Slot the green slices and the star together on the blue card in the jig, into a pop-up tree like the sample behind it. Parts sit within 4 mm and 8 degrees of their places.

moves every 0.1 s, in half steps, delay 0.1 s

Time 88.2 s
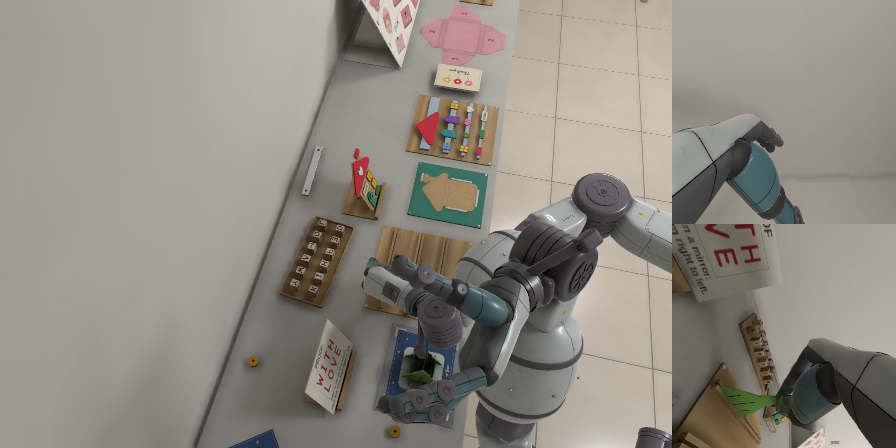C557 R528804417509563577407479529000t521549652i525565655m509554585e642765433 L518647312408461495508471595119t521514652i530370654m506370654e570763293

R504458495500490500500
R509452487500478500500m500500496
R512450478500468500500e537470540
R517452470500462500500e541470542
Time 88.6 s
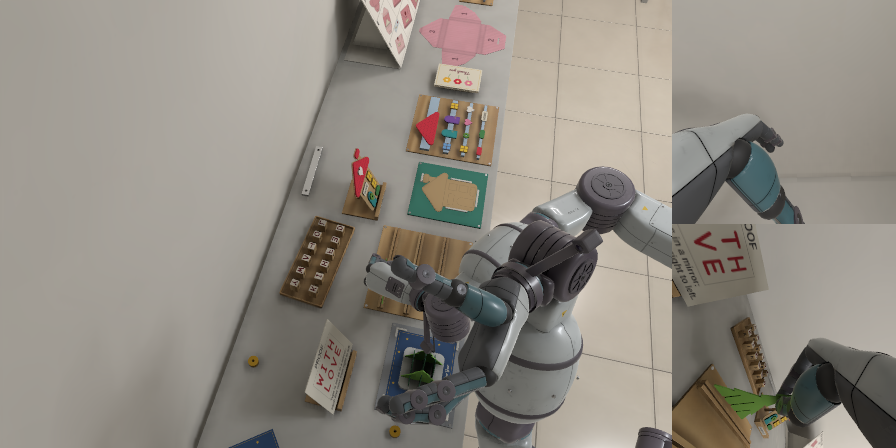C557 R529796415501563578404479519000t521549652i525565655m509554581e647760438 L518647312408461495508471595119t521514652i530370654m506370654e570764293

R520456464499460498500m500502498e543474541
R522464460497460499500e546484542
R521466458497462499500e542482537
R521472456498462501500
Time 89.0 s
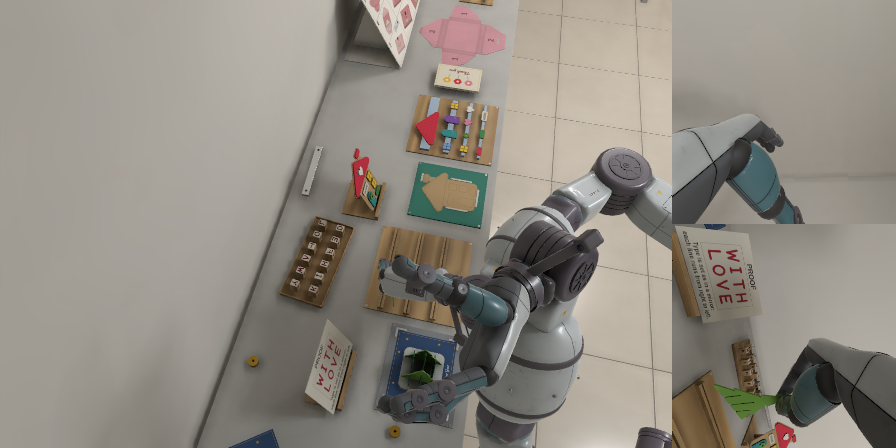C557 R531788409483563576402479495000t521549652i525565655m509556578e653757445 L519647312408460495508471595119t521514652i530370654m506370654e570763293

R520470454500460500500
R523476454499460498500
R523474454499460498500
R523478454497462499500e539490527
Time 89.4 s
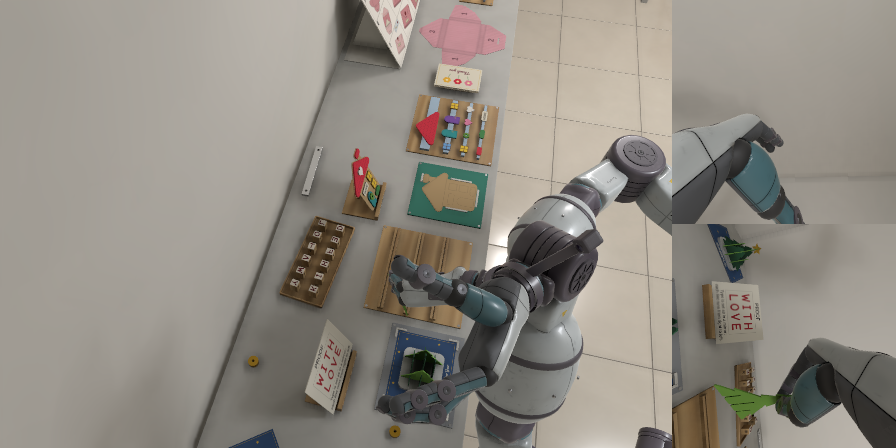C557 R536782398461563567408479466000t521549652i525565655m509556578e663754452 L519647312408460495508471595119t521514652i530370654m506370654e570764293

R522478453497462499500e538488526
R524482452497460499500e536492522
R522482453500460500500e535490521
R522484453500460500500e535488521
